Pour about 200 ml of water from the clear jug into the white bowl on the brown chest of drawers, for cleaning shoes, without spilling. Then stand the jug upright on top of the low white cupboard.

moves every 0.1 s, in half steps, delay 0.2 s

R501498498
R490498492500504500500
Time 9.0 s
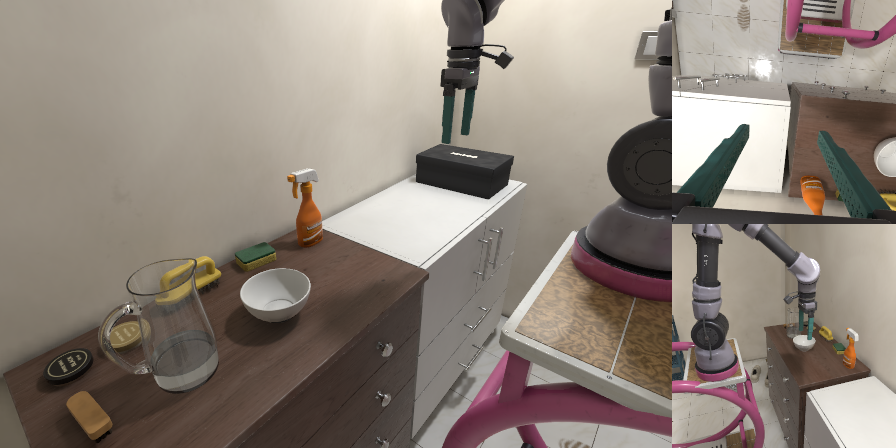C526 R563557456500600500432500426080e608439390

R473498481500510500500
R450500465500518500500
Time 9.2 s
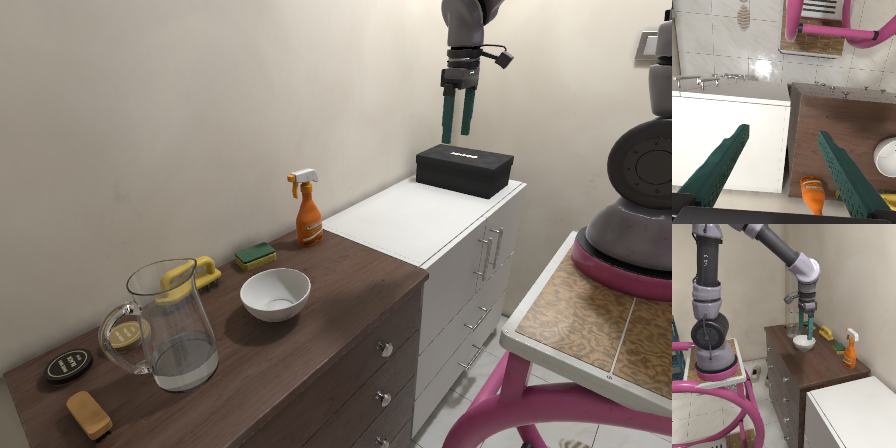C526 R563557456500600500432500427080e608439390

R429502452498526499500
R409502442498534499500
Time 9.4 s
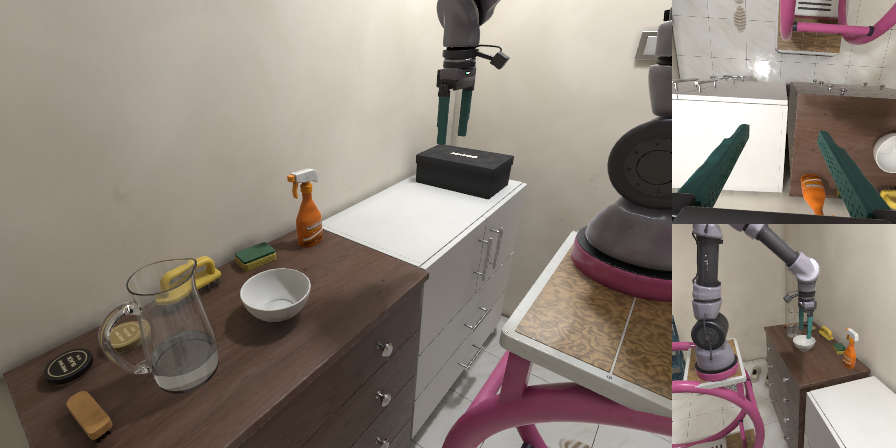C526 R559557454500600500429500430080e608439390

R397502435498538499500
R393504429498540499500
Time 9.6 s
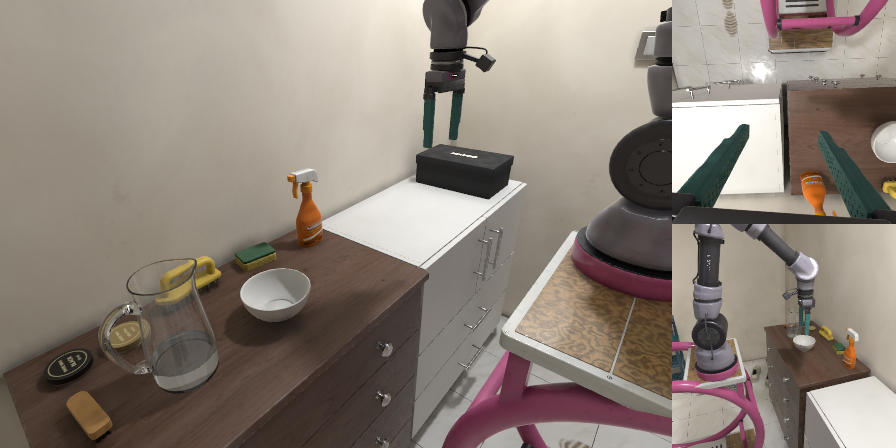C526 R550558448501600499421500438080e606439390

R391504428496540499500
R391506428496540499500
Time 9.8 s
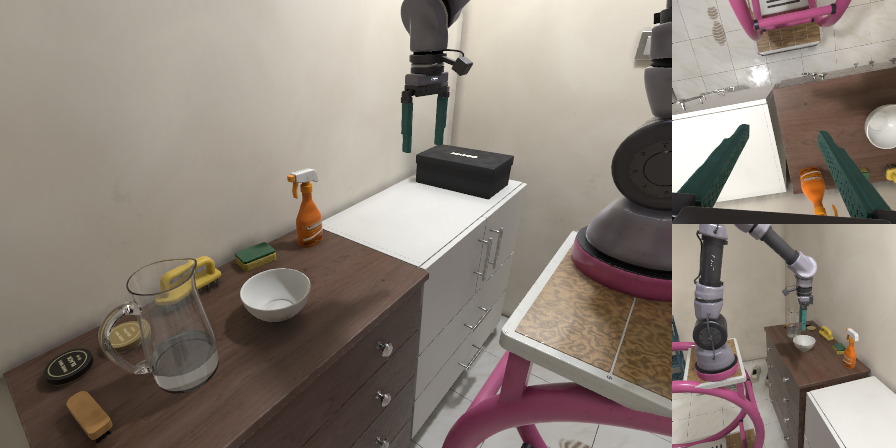C526 R539558441501600499413500450080e602439392

R391506428496540500500
R391506428496538500500
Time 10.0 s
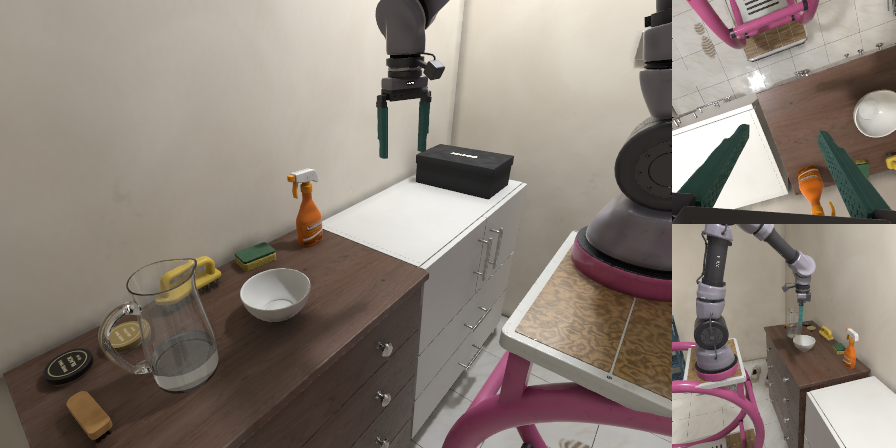C526 R527559434502600497407501464080e597441393

R390508430496538500500
R390510430497538501500
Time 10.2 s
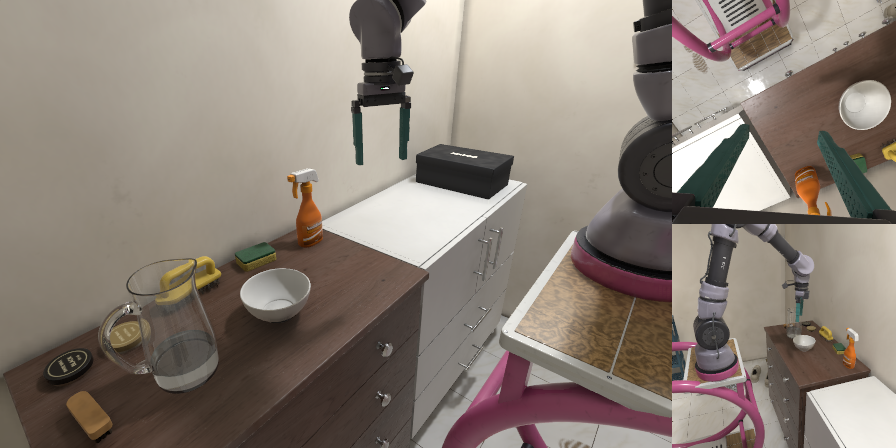C526 R515560426502600495402501478080e590442395

R393510429496538500500
R393512429495536502500
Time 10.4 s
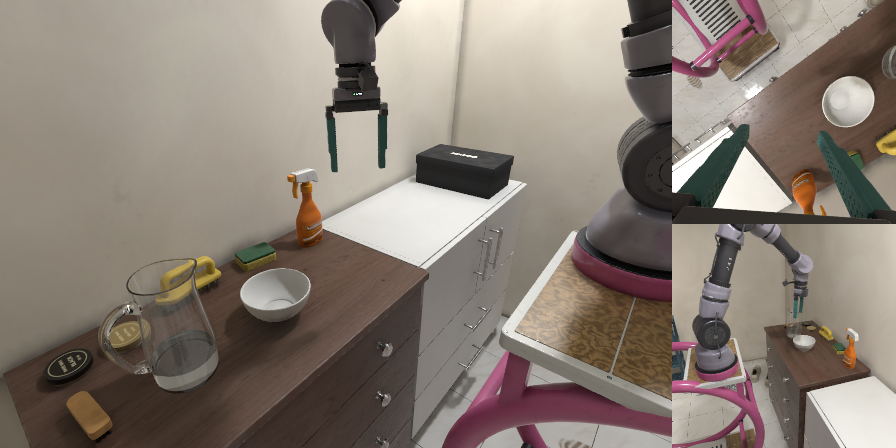C526 R503561418501600494400501492080e582445396

R390514430495536502500
R390514430495536502500
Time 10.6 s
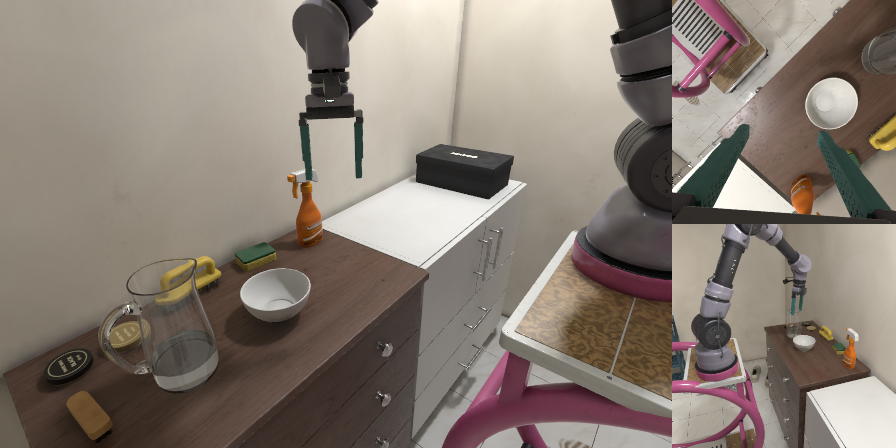C526 R491563411501600492400501506080e574448396

R392516431494534504500
R392516431494532504500
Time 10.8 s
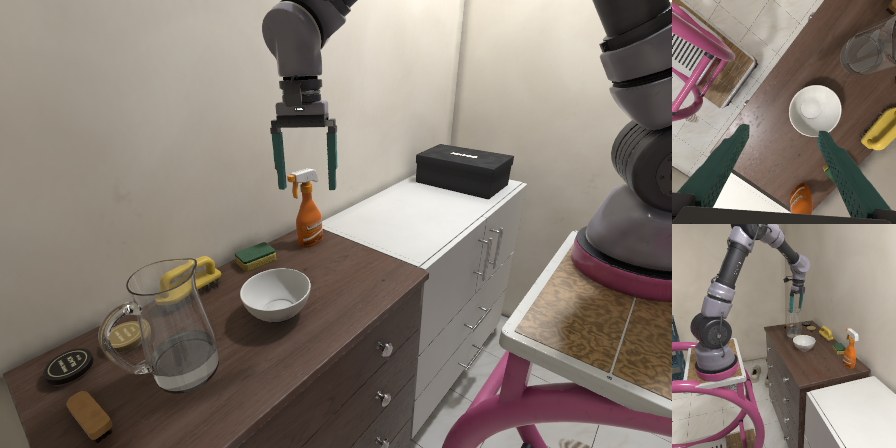C526 R479564403499600491402501519080e566452395

R392518431494532504500
R391522432493530506500
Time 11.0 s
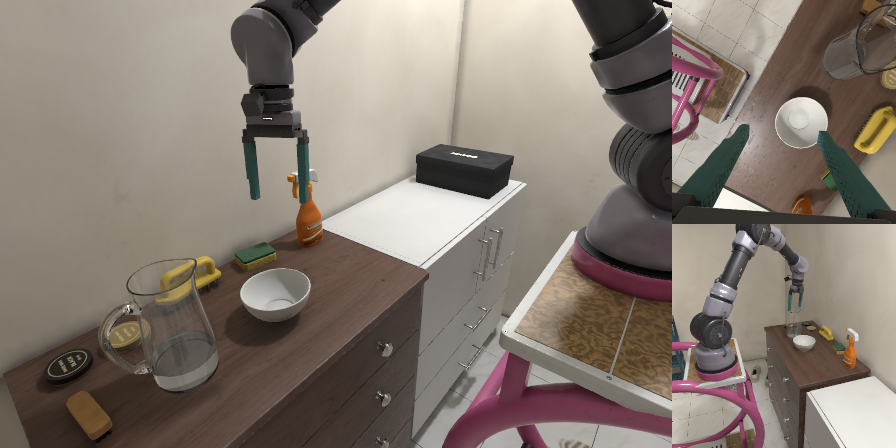C526 R468566396497599489405501531080e557457393

R391524432493528506500
R393526433491528507500
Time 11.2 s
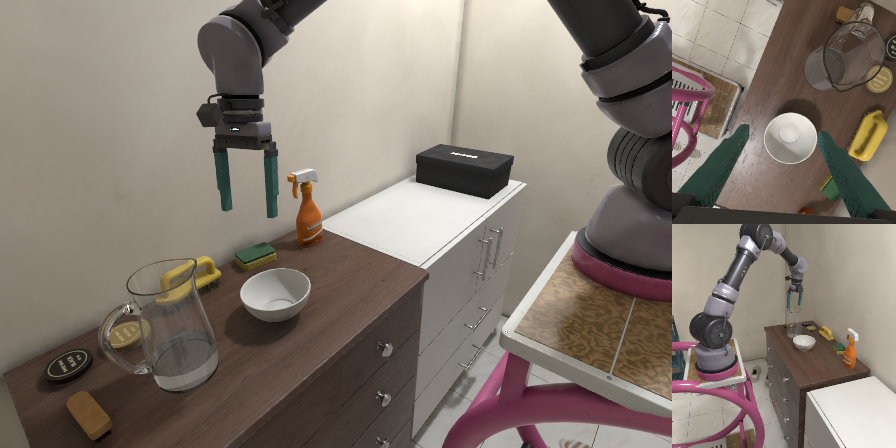C526 R456569388495599487410501543080e549462390

R393530433491526507500
R393534433490522509500
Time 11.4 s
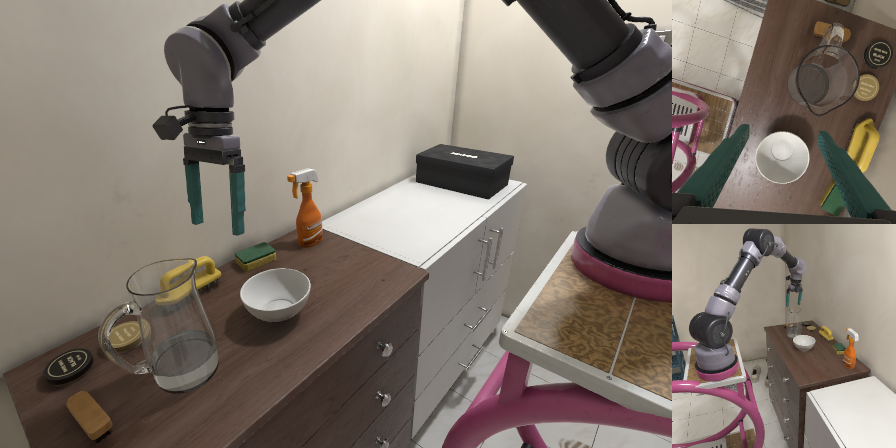C526 R444572381492599485414501552080e541469387

R395540434492520510500
R405540442491516511500
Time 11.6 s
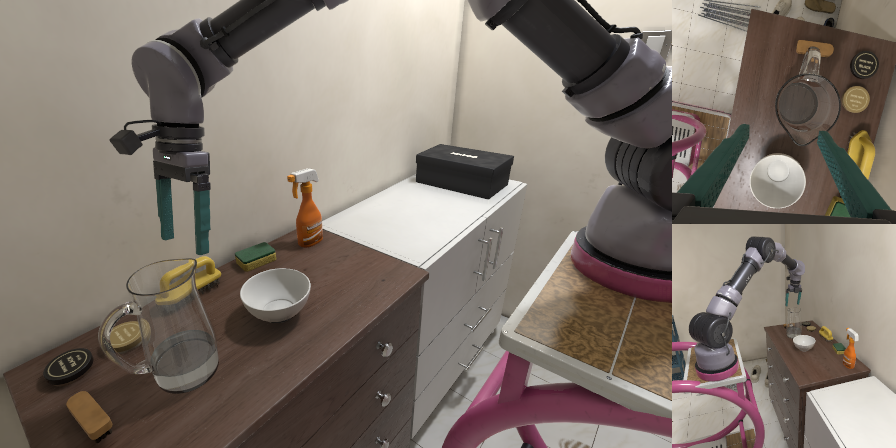C526 R432575373488598482420501560080e533477384

R417538449491510511500
R437530464492506510500
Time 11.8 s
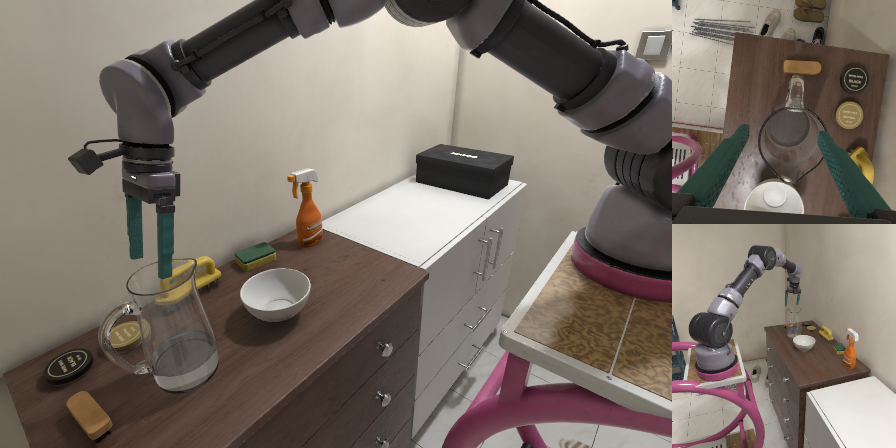C526 R421580366484597480424501565080e526487380

R456524476493504508500
R477512488
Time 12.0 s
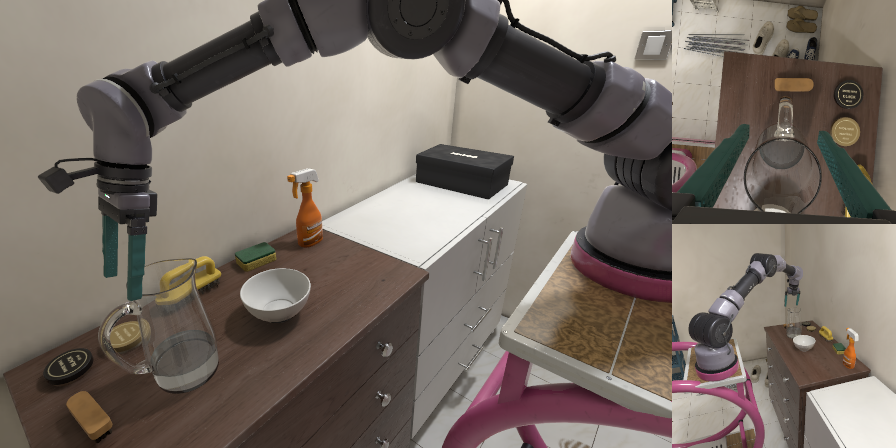C526 R412585361480595478426500567080e520496378

R493502495
hold
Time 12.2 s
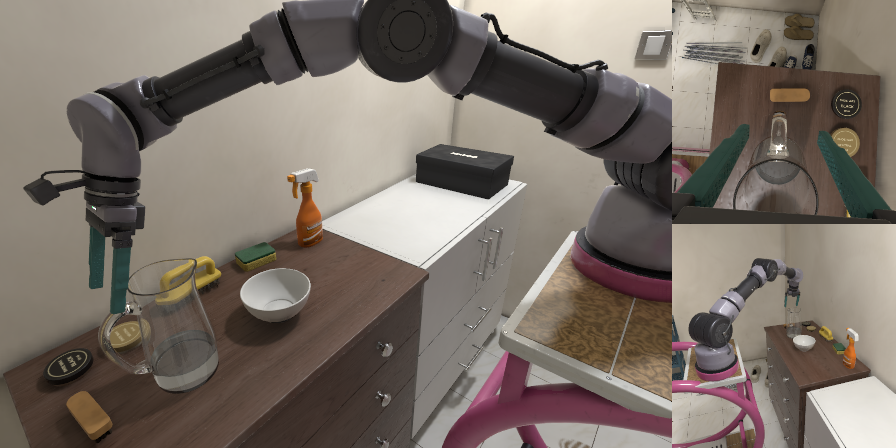C526 R408587359478595476427501569080e517503377

hold
hold
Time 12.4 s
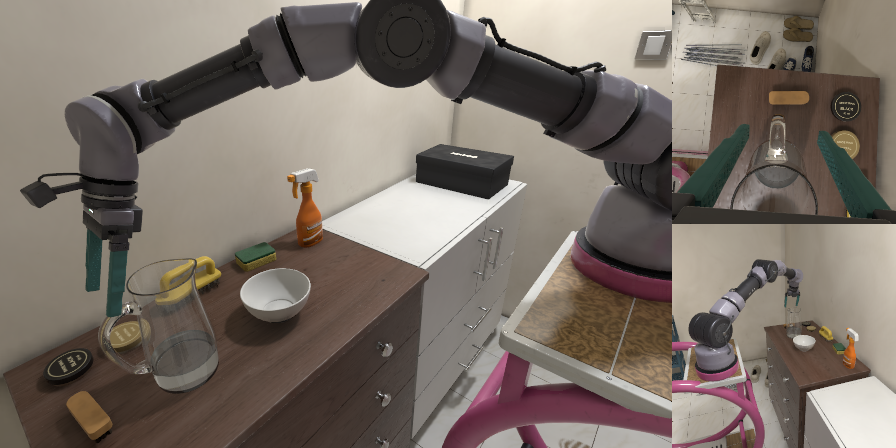C526 R408587358477594476427500569080e517504377

hold
R504496501
R504494501
hold
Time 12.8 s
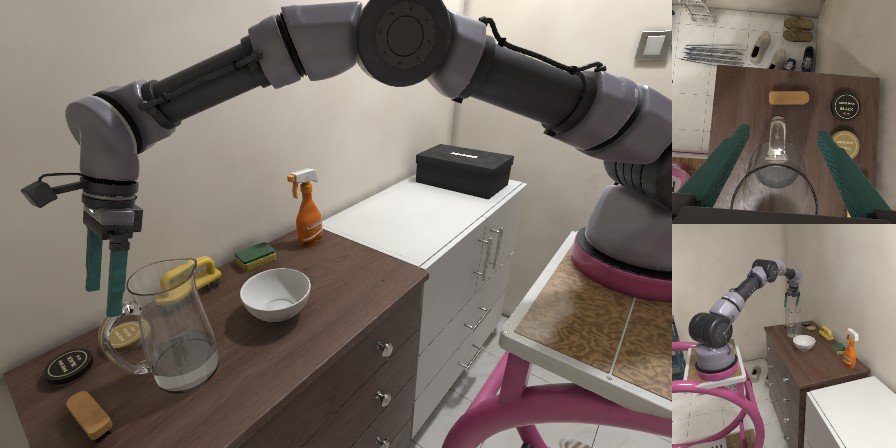C526 R408587358477594476427500568080e517504377

hold
hold
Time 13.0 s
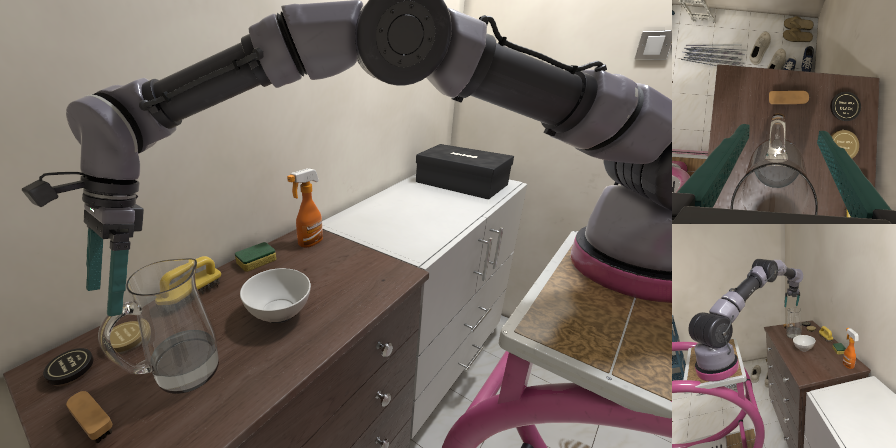C526 R408587359477594476427500568080e517503377

R504508495500496500500
R506524491500494500500e496510509
R504540489500494500500
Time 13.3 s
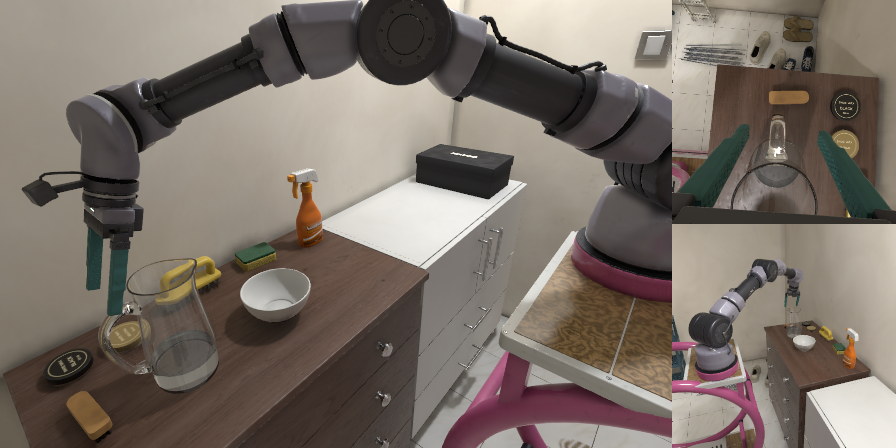C526 R408587359477594476427500568080e517503377

R501546487500494500500
R499544487
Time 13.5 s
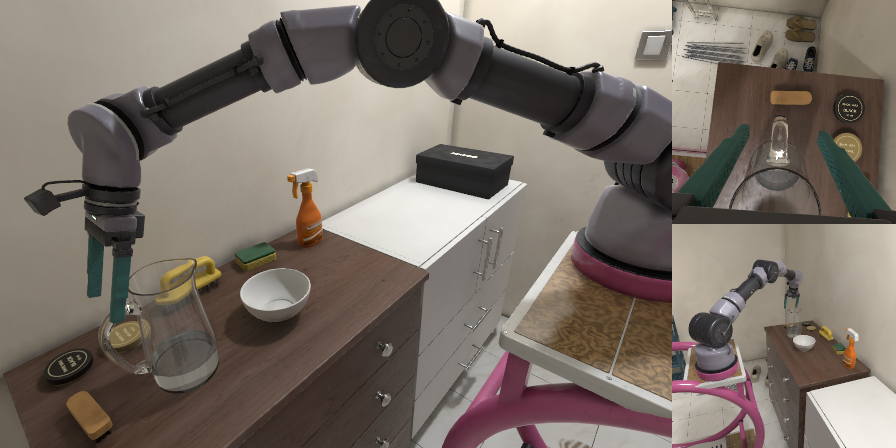C526 R408591358478594475425500566080e516505378

R498536488500498500500
R497528490
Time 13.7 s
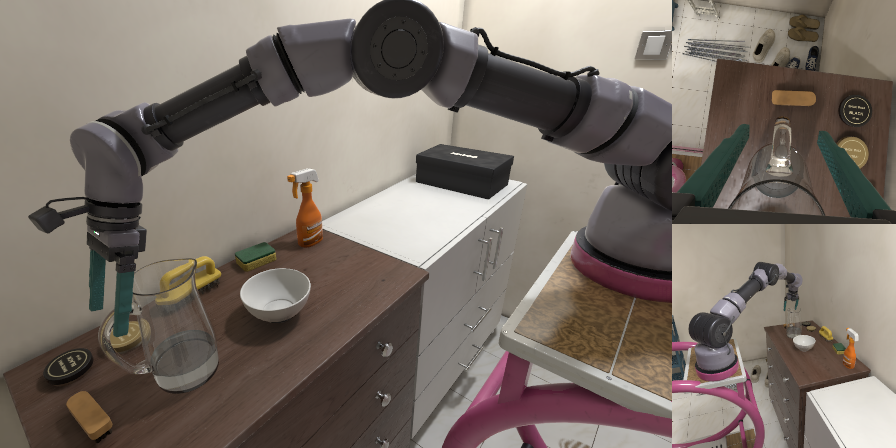C526 R408596356479594475424500565080e515508378

R497520492
R499510497
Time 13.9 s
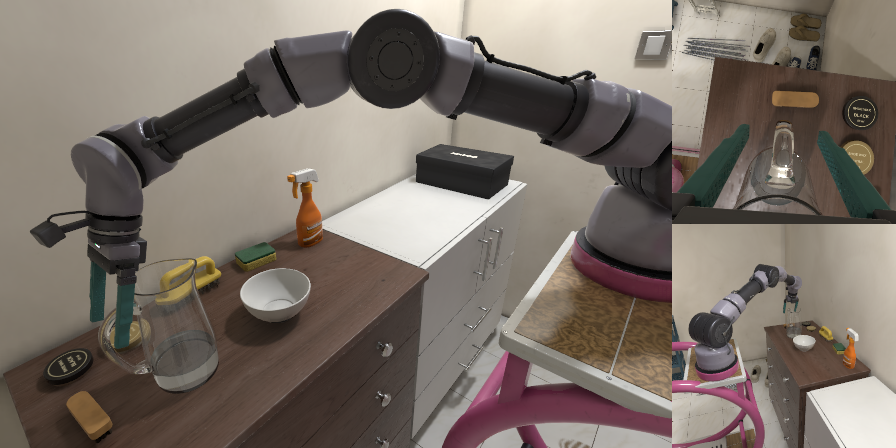C526 R408600355479594474423500564080e514511377

hold
hold
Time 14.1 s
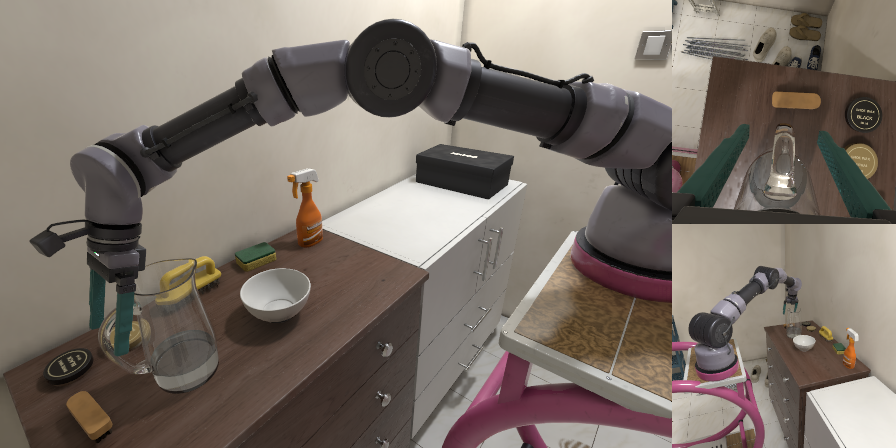C526 R407603354479594475423501564080e513513377

R503496499499498502460
R503496499499498502460
R502496501500500500460
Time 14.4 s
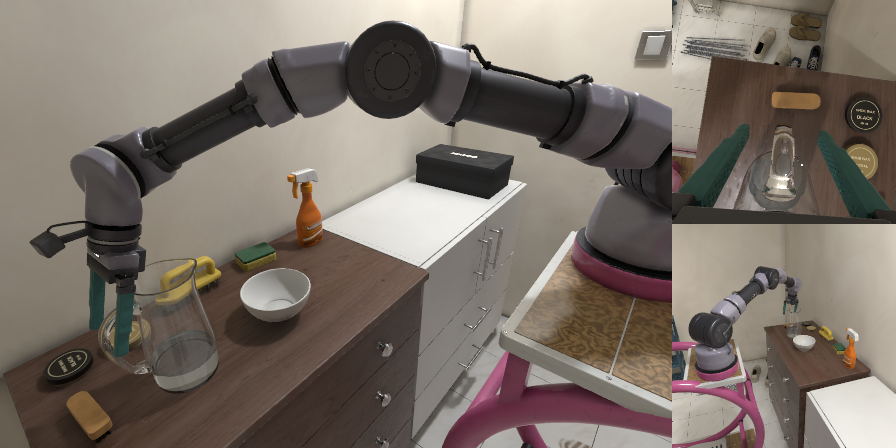C526 R407603355479594475423500564080e513513377

R502496501500500500460
R503498499500500500460
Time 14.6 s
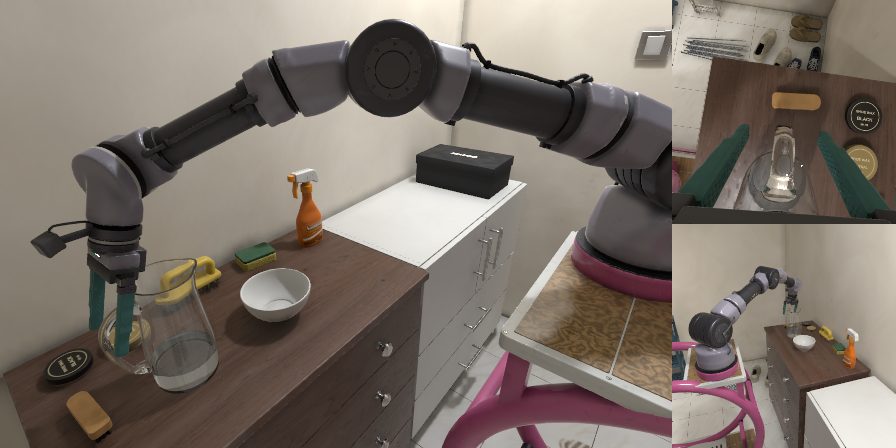C526 R407603354479594474423500564073e513513377

R503496499500500500460
hold
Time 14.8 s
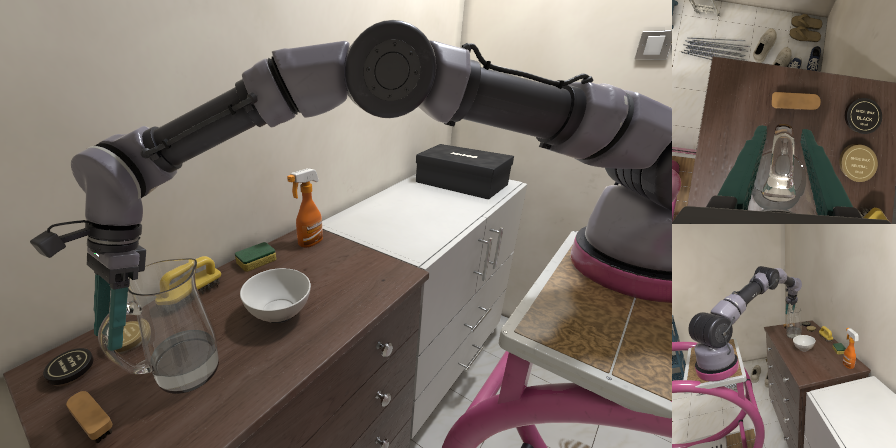C526 R407603354479594474423500564040e513513377

hold
R504496500
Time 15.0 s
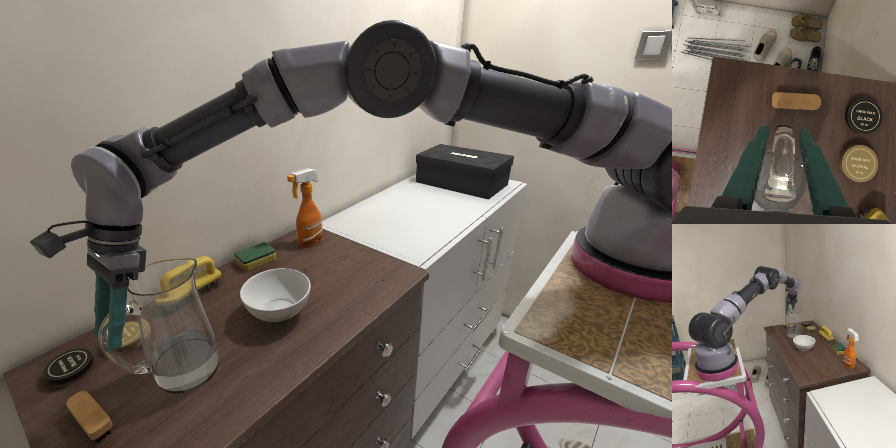C526 R407603354479594474423500564021e513513377

R508496497500492500500
R515496491500482500500
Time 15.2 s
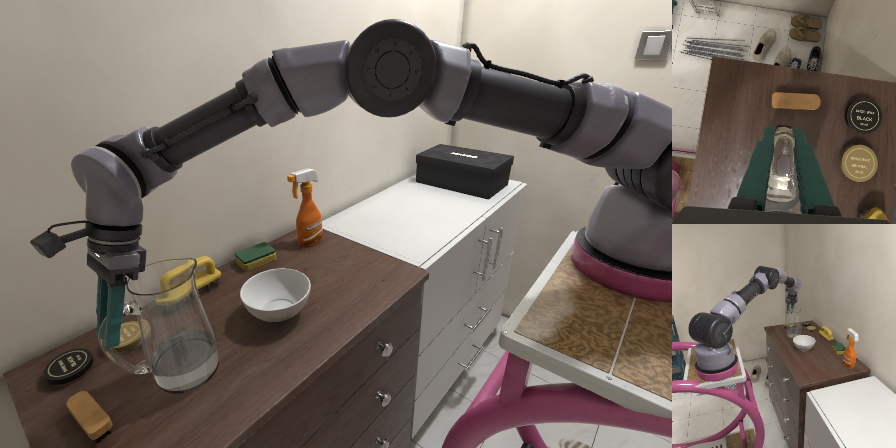C526 R407603354479594474423500564021e513513377

R523496486500470500500
R531496482500462500500
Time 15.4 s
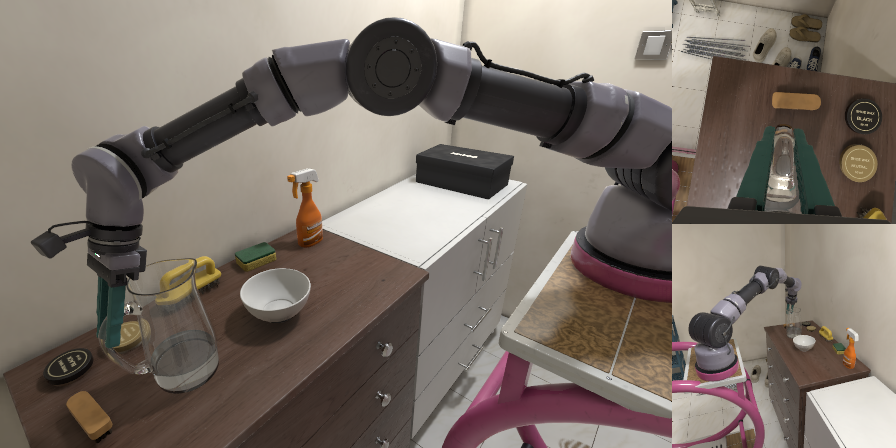C526 R407603354479594474422500562021e513513377

R537496483500456500500
R541496484501452498500
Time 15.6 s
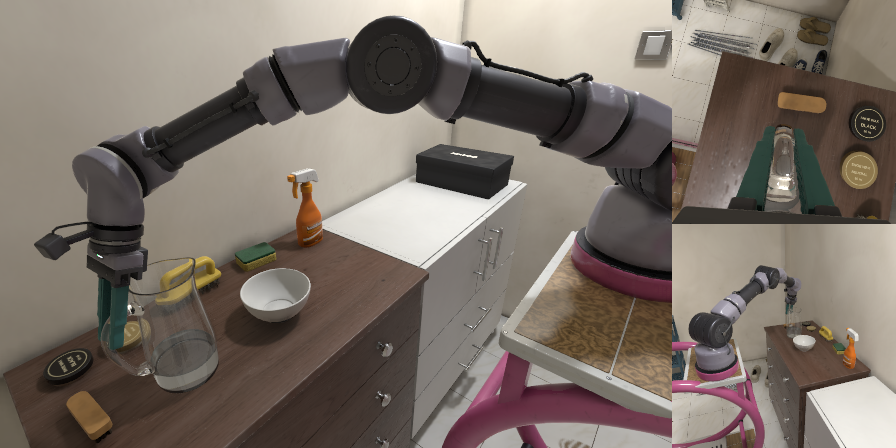C526 R409603353481594472416499554021e514512378

R541496489501450498500
R543496489500450500500
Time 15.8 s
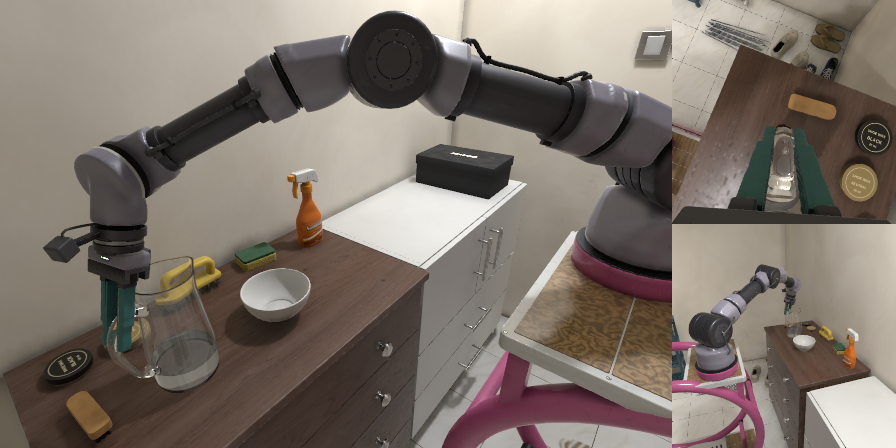C526 R413603351486594469408499540021e514511379

R543496494500450500500
R542498498501452498500
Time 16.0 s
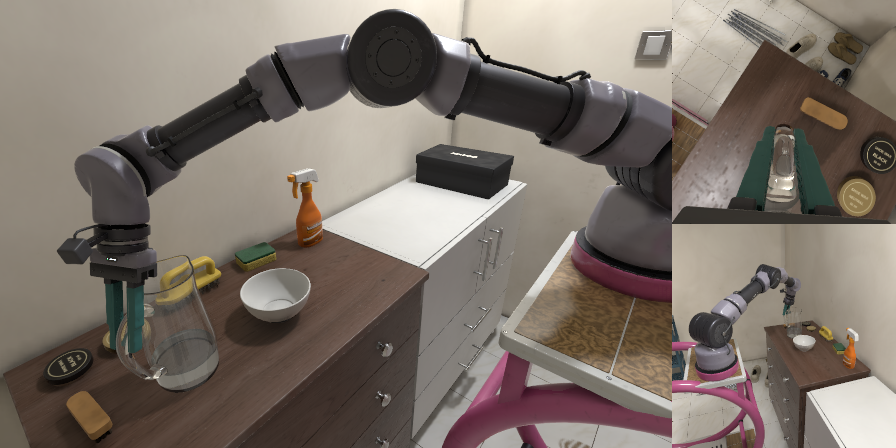C526 R417603350492594468403500522021e514511380

R540496501499454497500
R538496502500460500500
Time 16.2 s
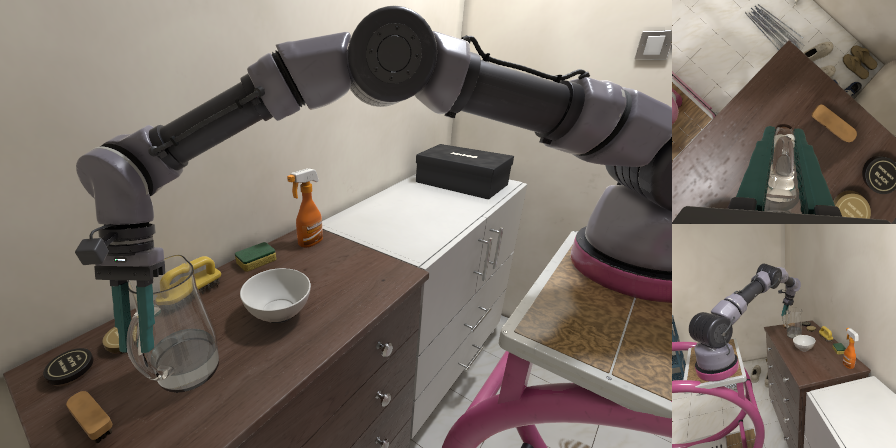C526 R422603349498594467400499504021e514510382

R529496503500470500500
R518496503500480500500
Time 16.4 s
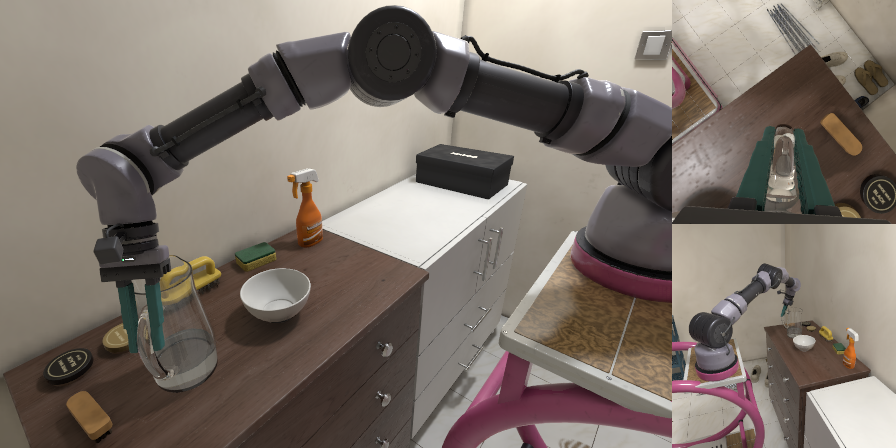C526 R426603349505594467401500487021e514511382

R510496502500490500500
R504496500
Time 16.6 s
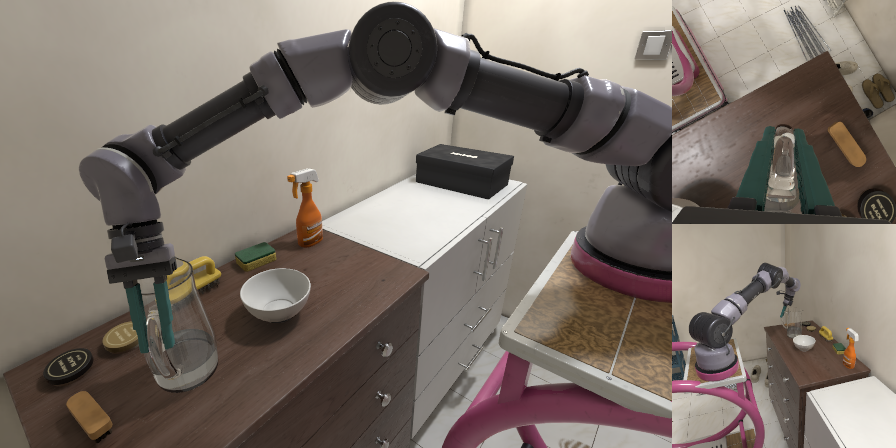C526 R429603350508594467403500475021e515510383

hold
hold
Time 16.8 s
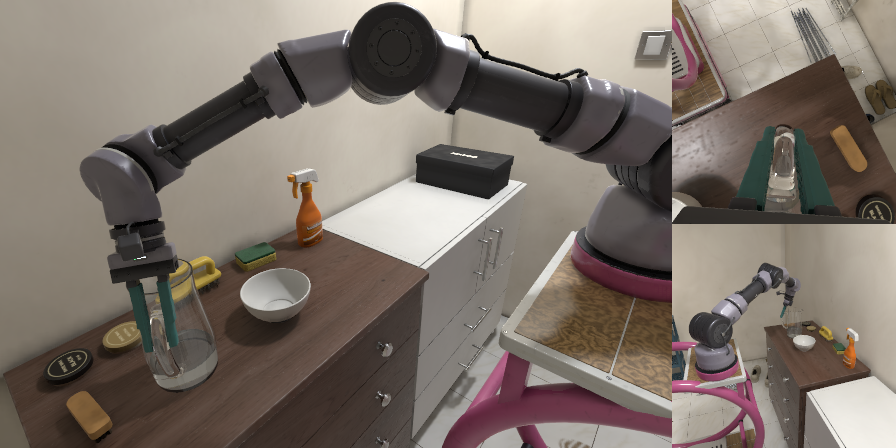C526 R430603350509594468404500471021e515510383

R502496501500500500540
R502496501500500500540
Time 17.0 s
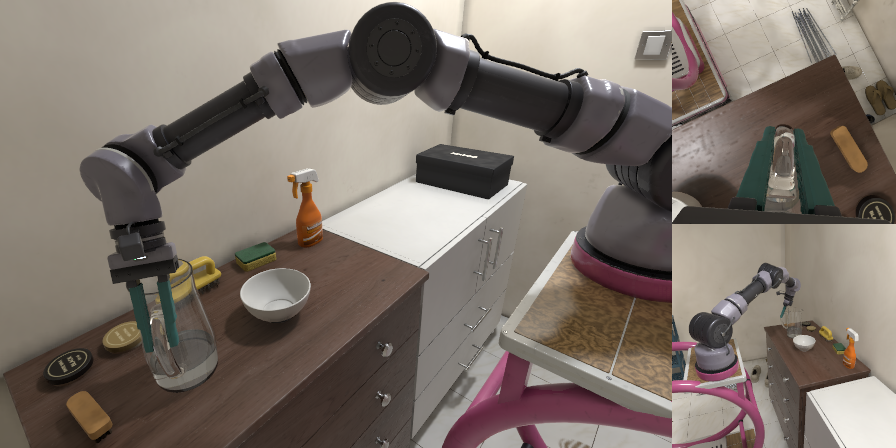C526 R430603350510594468404500471021e515510383

R503496499502500501540
R503496499502500501540
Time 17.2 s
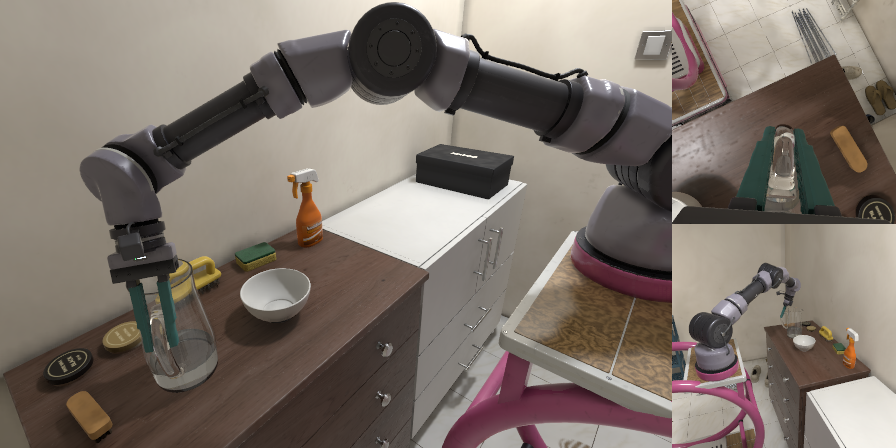C526 R430603350510594467404500471021e515510384

R503496499500498500533
R502498501
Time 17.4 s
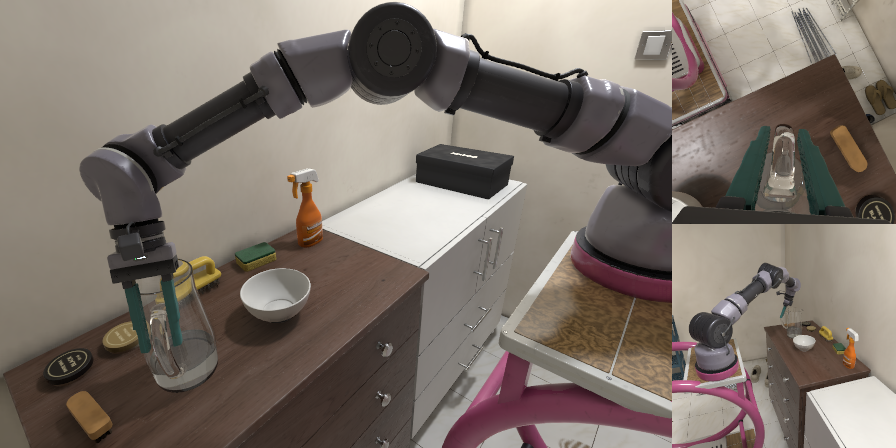C526 R430602350509594468404500471047e515510383

hold
hold
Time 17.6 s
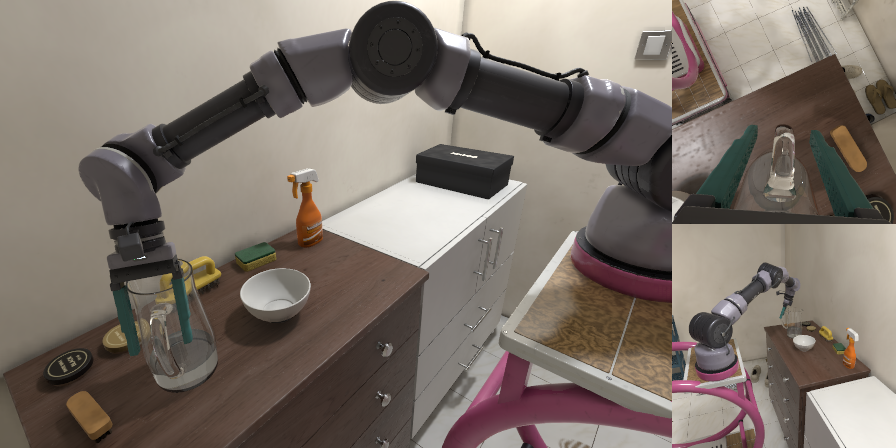C526 R430602350510594468404500471061e515510383

hold
hold
